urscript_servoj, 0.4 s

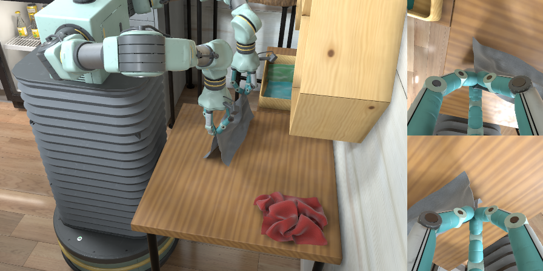R joints 116 32 -123 113 -101 79 33, 460 -164 127, 3 -4 -100, -96 -29 -2, 0, tips 0 -10 145, 6 4 144, -5 4 144. L joints 100 22 -101 95 -115 99 -2, 518 78 126, 5 2 -100, 72 -69 2, 0, tips 0 9 144, 6 -1 143, -9 -4 144. Torso joints 262. Base. Camera 621 -1096 846, -16 77 -62, 98 21 0
servoj([2.0240, 0.5563, -2.1452, 1.9668, -1.7554, 1.3790, 0.5801]) # right
rq_move(255) # right
set_thumb([0.000, -0.010, 0.145]) # right
set_index([0.006, 0.004, 0.144]) # right
set_middle([-0.005, 0.004, 0.144]) # right
servoj([1.7367, 0.3852, -1.7593, 1.6552, -2.0085, 1.7221, -0.0358]) # left
rq_move(254) # left
set_thumb([0.000, 0.009, 0.144]) # left
set_index([0.006, -0.001, 0.143]) # left
set_middle([-0.009, -0.004, 0.144]) # left
set_torso([0.262])
set_base([0.000, 0.000, 0.0000])

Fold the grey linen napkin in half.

servoj([2.0620, 0.5563, -2.1466, 2.0675, -1.8131, 1.4146, 0.8289]) # right
set_thumb([0.000, 0.000, 0.140]) # right
set_index([-0.006, -0.003, 0.136]) # right
set_middle([0.006, -0.004, 0.137]) # right
servoj([1.7603, 0.3363, -1.7751, 1.6126, -2.0206, 1.6931, -0.1644]) # left
rq_move(255) # left
set_thumb([0.000, 0.002, 0.140]) # left
set_index([-0.005, 0.003, 0.137]) # left
set_middle([0.004, 0.003, 0.137]) # left
set_base([0.000, 0.000, -0.0004])
